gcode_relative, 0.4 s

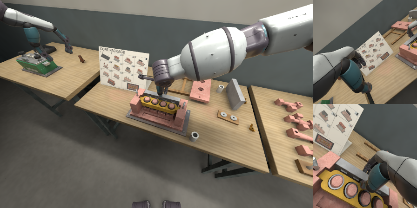R 665 -35 138, -7 3 -100, 95 -31 -8, 28, tips 22 35 153, 29 83 154, 6 83 154. L 707 461 382, -1 -1 -100, -87 49 0, 69, tips 21 -13 153, 29 -103 155, 6 -103 155. Base. Head 0 51. Camera 209 0 614, 63 0 -78, 0 -100 0

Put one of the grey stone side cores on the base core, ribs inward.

T1 G91 G1 X-0.3 Y0.2 Z9.7 A0.0 B0.0 C0.0 S36.7
T1 M100 (thumb) 0.1 -4.8 -0.1
T1 M100 (index) 0.1 4.0 -0.3
T1 M100 (middle) 0.1 3.7 0.2
T2 G91 G1 X0.0 Y0.0 Z0.0 A0.0 B0.0 C0.0 S69.3
